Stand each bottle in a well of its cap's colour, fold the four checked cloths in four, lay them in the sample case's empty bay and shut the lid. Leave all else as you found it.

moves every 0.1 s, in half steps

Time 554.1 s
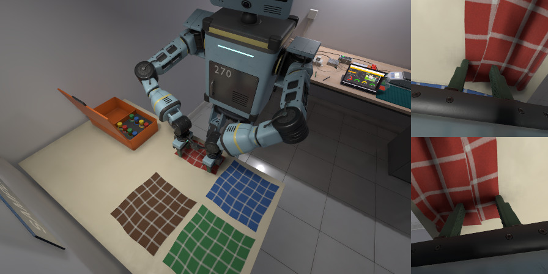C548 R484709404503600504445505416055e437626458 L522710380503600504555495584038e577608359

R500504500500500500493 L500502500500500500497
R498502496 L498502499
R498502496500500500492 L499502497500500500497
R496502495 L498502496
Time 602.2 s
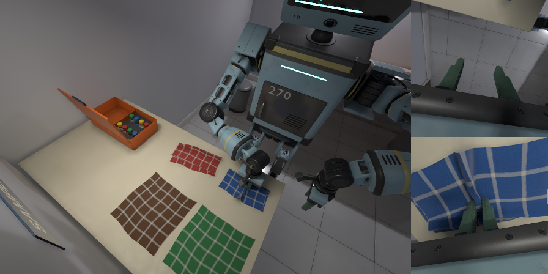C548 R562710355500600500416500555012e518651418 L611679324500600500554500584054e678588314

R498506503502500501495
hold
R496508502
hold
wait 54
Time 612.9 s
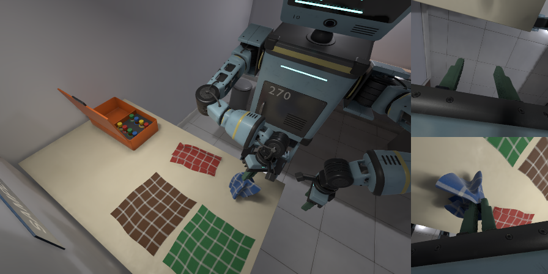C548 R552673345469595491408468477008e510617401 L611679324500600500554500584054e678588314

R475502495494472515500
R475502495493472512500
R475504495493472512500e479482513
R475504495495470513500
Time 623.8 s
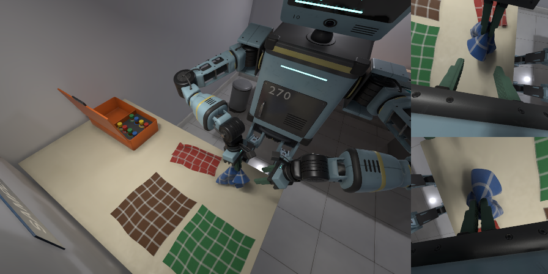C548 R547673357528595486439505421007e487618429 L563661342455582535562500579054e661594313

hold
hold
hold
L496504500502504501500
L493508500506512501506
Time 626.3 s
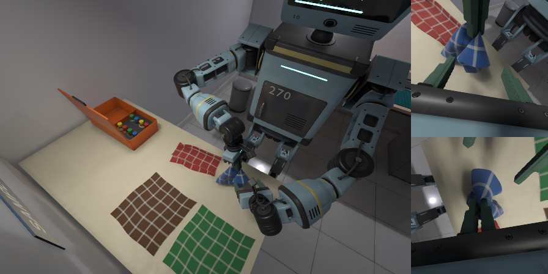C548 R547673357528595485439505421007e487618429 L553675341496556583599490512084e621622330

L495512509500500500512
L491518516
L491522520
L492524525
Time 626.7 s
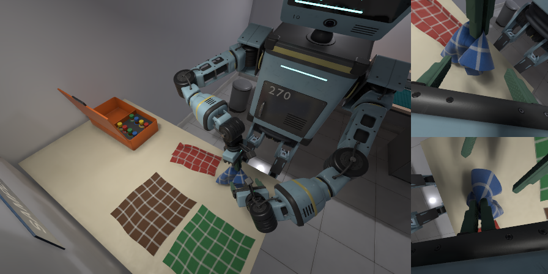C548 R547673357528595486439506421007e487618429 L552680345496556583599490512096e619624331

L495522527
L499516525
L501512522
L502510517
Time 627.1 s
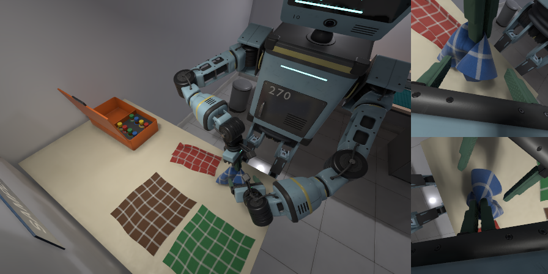C548 R547673357528595485439505421007e487618429 L551683350496556583599490512096e621626332

L501506510
L501502505
hold
hold
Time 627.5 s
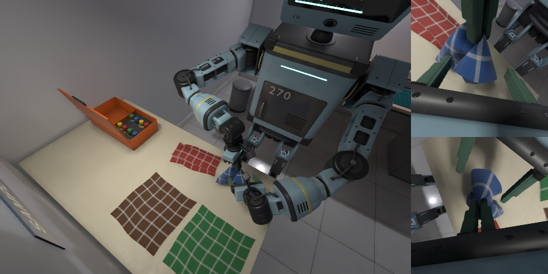C548 R547673357528595485439505421007e487618429 L552684351496556583599490512096e622627331

L500500500500500500460
L500500500500500500460
L500500500500500500460
L500500500500500500472
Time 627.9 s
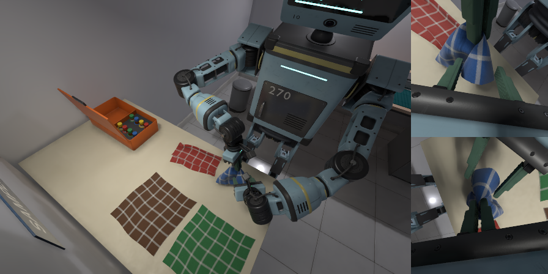C548 R547673357528595485439505421007e487618429 L552684351496556583599490512051e622627331

hold
hold
L500500500500500500490
L500500500500500500490
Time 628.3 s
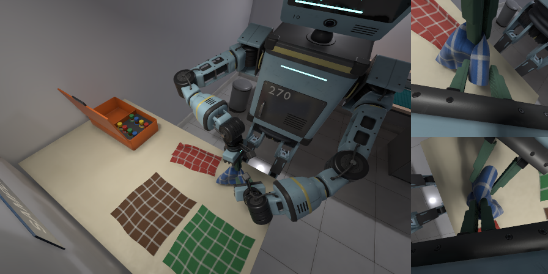C548 R547673357528595485439505421007e487618429 L552684351496556583599490512035e622627331

L500500500500500500490
L500500500500500500490
L500500500500500500490
L500500500500500500490
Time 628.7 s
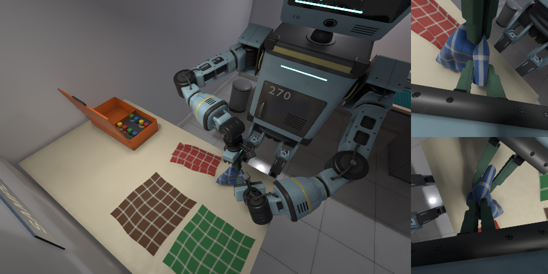C548 R547673357528595485439505421007e487618429 L552684351496556583599490512016e622627331

L500500500500500500490
L500500500500500500493
L500500500500500500494
hold
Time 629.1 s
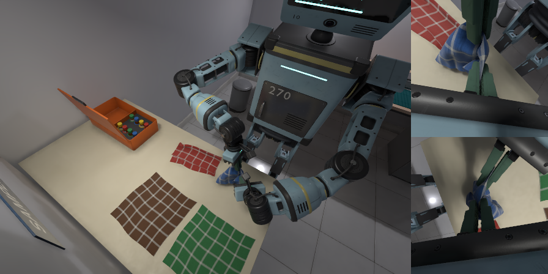C548 R547673357528595485439505421007e487618429 L552684351496556583599490512004e622627331

hold
hold
hold
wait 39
L501500498496496500500
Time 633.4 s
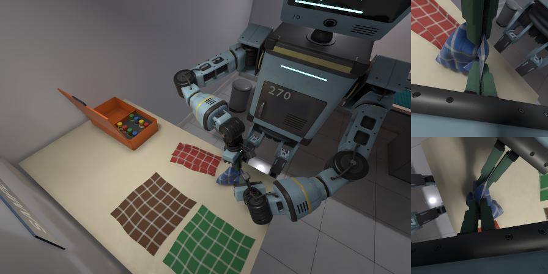C548 R547673357528595485439505421007e487618429 L552684351495556582599490512004e622627331

L501498498492490498500
L504494498488482497500e545478466
L506492497485476498500
L508490495485474498500
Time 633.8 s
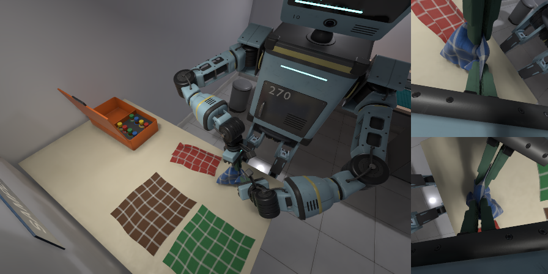C548 R547673357528595485439505421007e487618429 L553682351485564575596490527004e630623325

L506490497483472497500
L505490496483472497500
L506490497483472497500
L505490499484472495500
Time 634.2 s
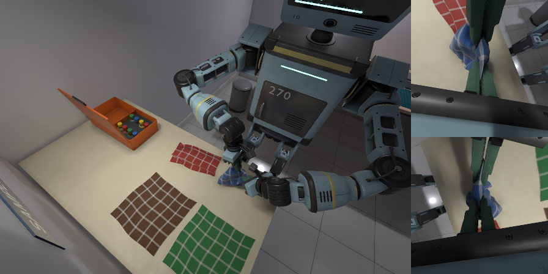C548 R547673357528595485439506421007e487618429 L554680350472574562587493548004e641617319

L505488499482472494500
L505490499483474493500
L505490499483474493500
L506490497484474491500e501442491
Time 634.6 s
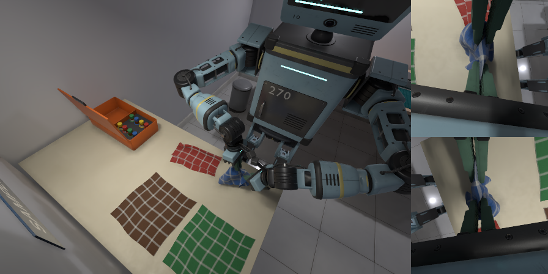C548 R547673357528595486439506421007e487618429 L555678350465582545575496565004e645607316

L506490497486474492500
L505492499487478495500
L504492500489482496500
L503494499491486495500
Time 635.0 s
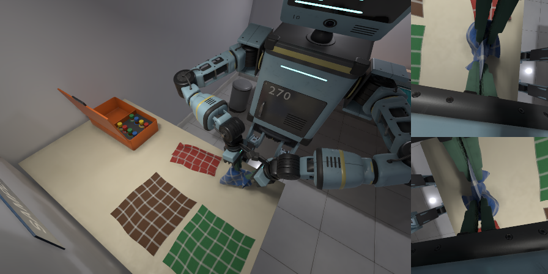C548 R547673357528595485439505421007e487618429 L556676350463587532564499577004e644596315

L501496498493490496500
hold
hold
L502500501
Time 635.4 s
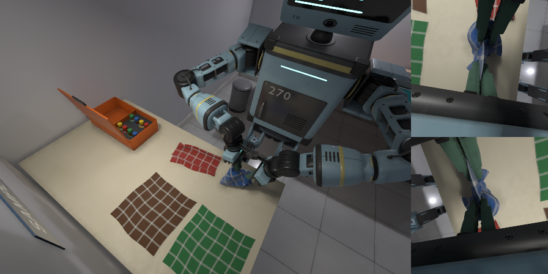C548 R547673357528595485439505421007e487618429 L556676350463588529562500579004e643593315

hold
hold
hold
hold
R495500492 L493500491500498500500
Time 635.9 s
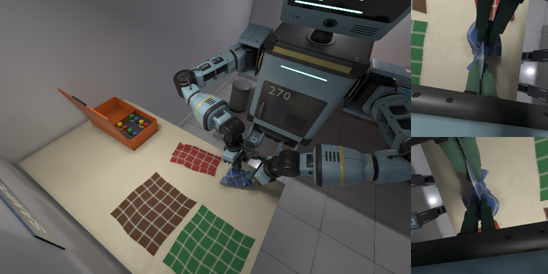C548 R547673357528595485439505421007e487618429 L556676349463588529562500579004e643593315

R489500484 L490500482
R481500473500498500500 L483500474500496500500
R477502463500496500500 L478500466
R473502459500496500500 L474500461500496500500
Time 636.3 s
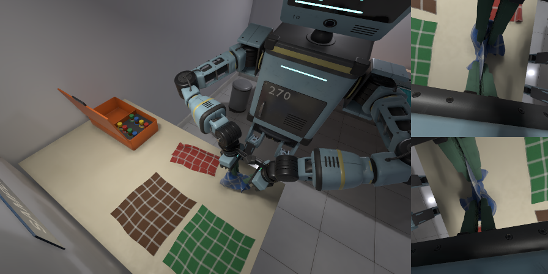C548 R542673351528595486441506420007e489618426 L552676343463588528560500580004e642595316

R473502459500496500500e511490477 L474502457500496500500
R472502458499494502500 L472504458500494500500
R472504458499494502500 L473504459500494500500
R473510459500496500500 L475512460500494500500
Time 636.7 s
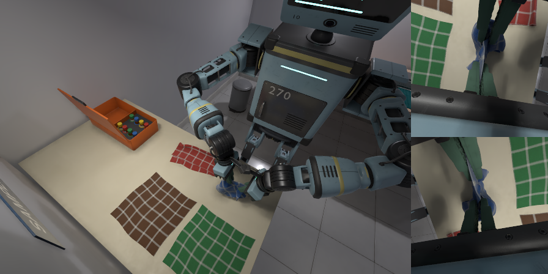C548 R536674342528595487444505417007e491617421 L547677334462588527557500582004e639599317

R476518465500496500500 L476518465
R486528480499496502500 L487528483498496503500
R498536496495496504500 L500536500495496504500
R510536515492498505500 L511534516491498504500
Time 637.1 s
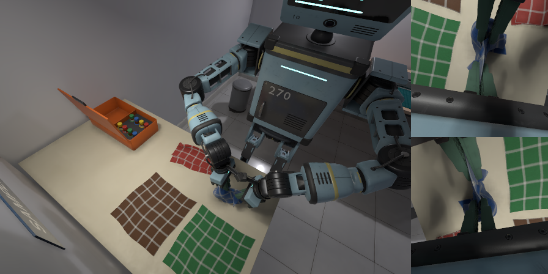C548 R534680338527595486447503416007e494619418 L545683331460588524554502584004e637603318

R517534526491500504500 L517532526491500504500e501486498
R520530533490500506500 L519528530490500506500e501480498
R522528534489500507500 L521526531489500507500
R522526534487500506500 L523524532489500507500
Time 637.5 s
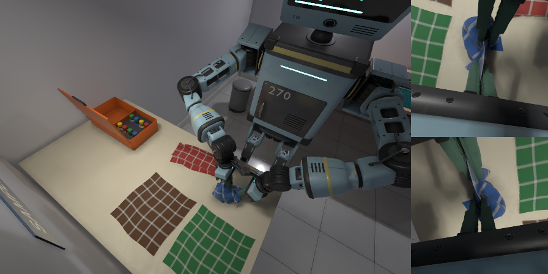C548 R539687345523595478447493416007e492623424 L549690338456588516554512583004e637600317

R524526535488500505500 L522526534488500505500e500496500
R524526535488500505500 L522526534488500505500e510520499
R522526534487500506500 L521526531487500506500e518534497
R522526534487500506500 L521524531488500509500e521542496
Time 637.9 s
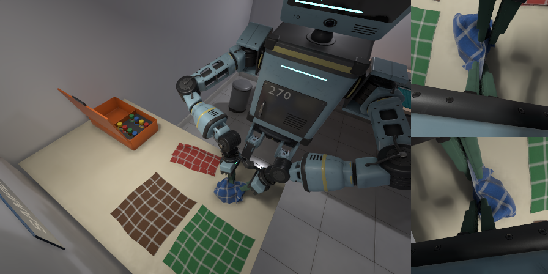C548 R543692353519593469447483417007e490627431 L554695345452587509554522581004e638603317

R524526535489500507500 L523524532489498507500
R522522534489500507500 L520520533487498506500
R522520534487500506500e500516523 L519520530486500508500
R524522535487500506500 L520520533486500508500
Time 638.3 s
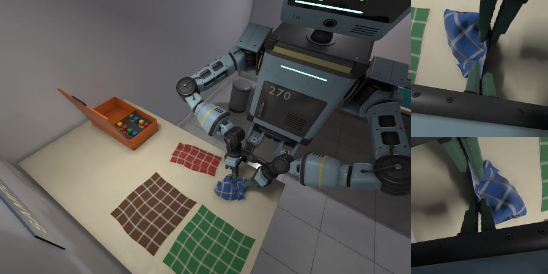C548 R548697359514591462448474419007e489631436 L558699352448585501552531580004e643613317

R525520536487500506500 L522518534487500506500
R525518536490500506500 L524516535490500506500
R524514535490500506500 L522514534490500506500
R521510531492500505500 L519510530492500505500e507528509
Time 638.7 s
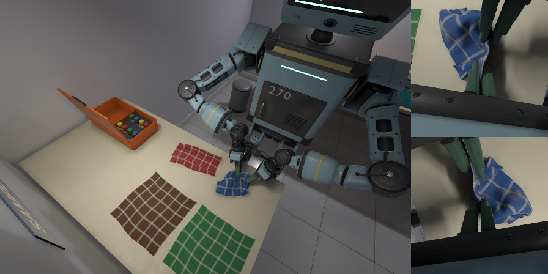C548 R554701368510588454449464421007e490637441 L563703360444582493550540576004e647623319

R517506526495500501500 L515506525495500504500
R512504519496500502500 L512504519496500502500
R508504514497500501500 L510504515497500501500
R507502509
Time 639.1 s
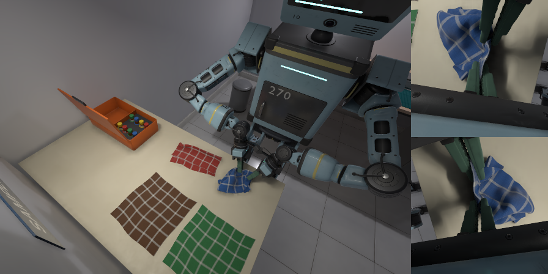C548 R556702372509587451450461423007e491640444 L566704364442581491550543575004e648627320

hold
hold
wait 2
L500500500500500500532
hold
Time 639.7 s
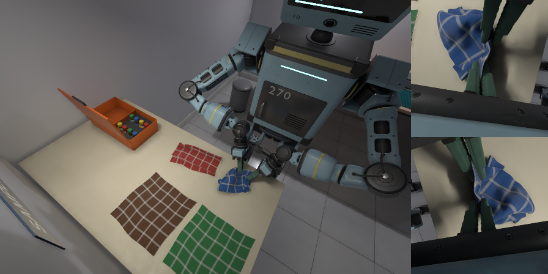C548 R556702372509587451450462423007e491640445 L566704364443581491550543575005e648627320

hold
R500500500499500502500
hold
R500500500
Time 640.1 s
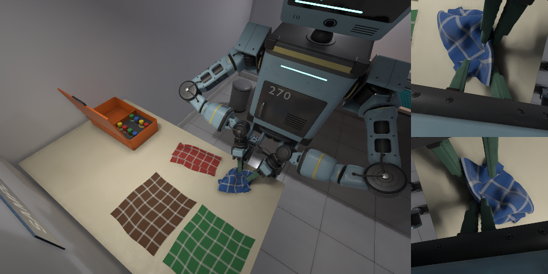C548 R556702372508587451450461423007e491640445 L566704364443581491550543575036e648627320

L502498501
L508492502
L516482505500500500503
L523470504
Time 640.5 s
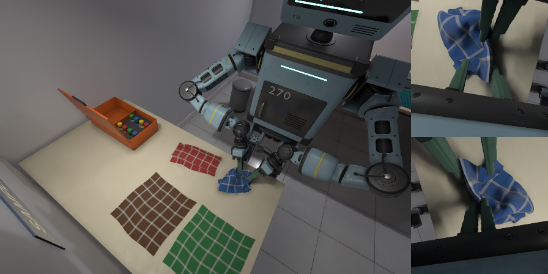C548 R556702372508587451450461423007e491640445 L568702364443581491550543575039e649626320

L525462501503500499505
L524460495513500498500
L520460489523500497504
L514462480528500496500
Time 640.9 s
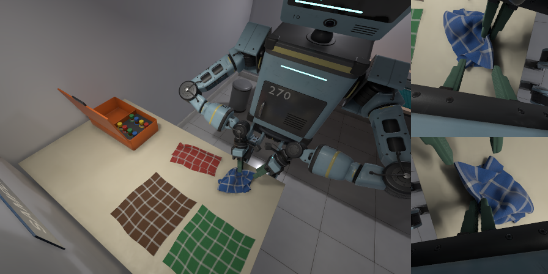C548 R556702372508587451450461423007e491640445 L573694363444583498550536579048e656619316

L509466477529500494504
L503470472529500494500
L499472467526498495500e512434488
L494478466523498497500e500438493
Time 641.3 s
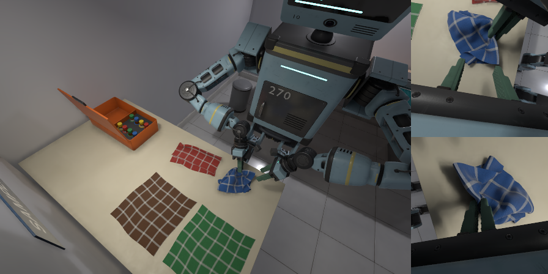C548 R556702372508587451450461423007e491640445 L574687357447583516550516585052e661606313

L494486471517500498503e493450496
L493490477511500497500e494468499
L495494485508500498500e496486500
L497498494
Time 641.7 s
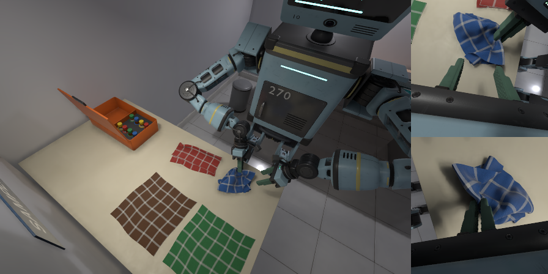C548 R556702372508587451450461423007e491640445 L572684352447582524550507586055e660598313

hold
hold
L500498500
hold
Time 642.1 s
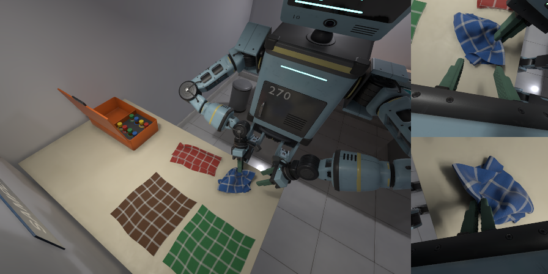C548 R556702372508587451450461423007e491640445 L572684352448582524550507586055e660598313

R500500500500500500523
hold
hold
hold
R502498501
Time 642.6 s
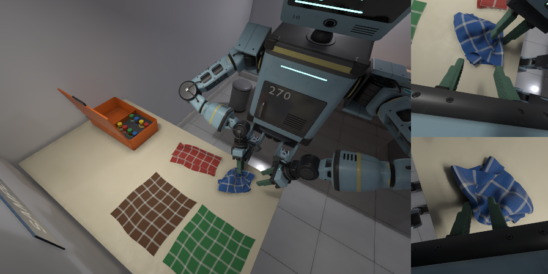C548 R556702372508587451450461423030e491640445 L572684352448582524550507586055e660598313

R501492505 L500500500499506497500
R501486510 L500500500496512495500e486490501
R499476513500500500503 L498502503493520491500e483496502
R499470518501500498506 L497506505493526489497e476498502
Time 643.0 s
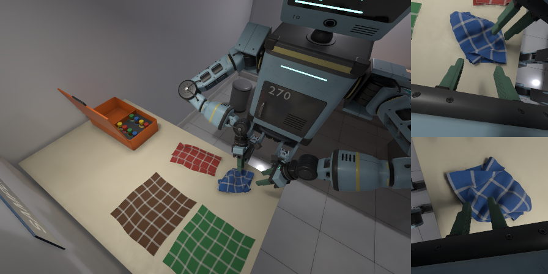C548 R556699374508587451450461423032e490639446 L572684352453584526558507581055e658597313

R494466518 L492506505493530489500
R488466516503502499503 L492510505491532488500
R481468517508502498500 L490510506491532488500
R476470514513504498503 L487508506491530488500
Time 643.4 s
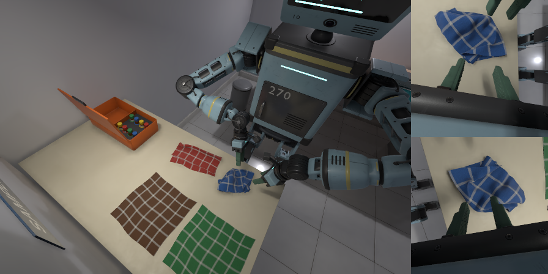C548 R554691378509588453449464422039e487634448 L570686353467590530575506565052e649596314

R472474512514504496500 L485510505491530488500
R468476511514504496503 L487510506491532488500
R465478512514504496500 L489510507493532489500
R466478510511504497503e483464513 L487508506490530489497
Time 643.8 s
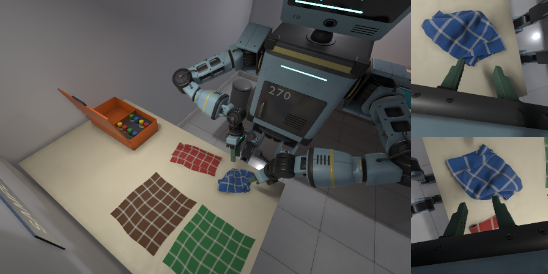C548 R547686380510592462446473420045e483627451 L567688355483594530589502546052e639597317

R464480509511504497500 L489510503488530493497
R464482509512504495500 L489508503486530496500
R464484509512504495500 L489510503485530498500
R463484508512502495500 L487508502484532500500
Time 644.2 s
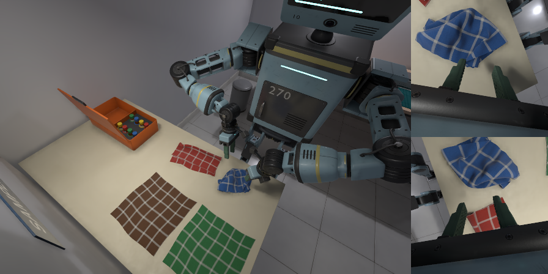C548 R540682382512595470443481420048e480621454 L565690355493597523597502524049e631597320

R464484506510500492500 L489508503487532499500
R463486504508498491503 L490508501487530499500
R463488504506496490500 L489510503484530500500e465490516
R464488502506496490500 L487508502484530500497e464488518
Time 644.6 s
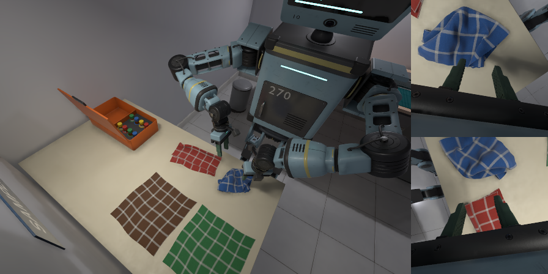C548 R532679383518595476443490418051e478616460 L563692356498599514600502500049e623596323

R462490501506498490500 L489508503487530499500e468494518
R463490499505498491500 L489506503487528499500
R470494499505498491500 L492506502488524500500
R475496499504498493500 L492506502490520501500
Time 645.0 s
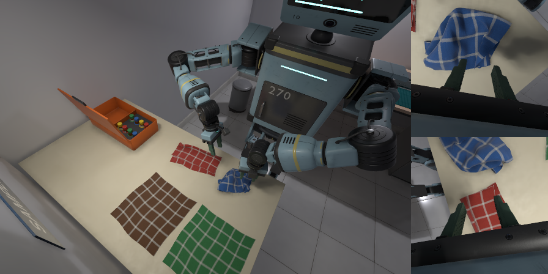C548 R524677383526594480444498417051e477613464 L560693356500600504598501479046e617595327

R481496501503498495500 L495504501493516500500
R488498500 L497504501496510500500
R494500499 L497502501
L499500502500502500500
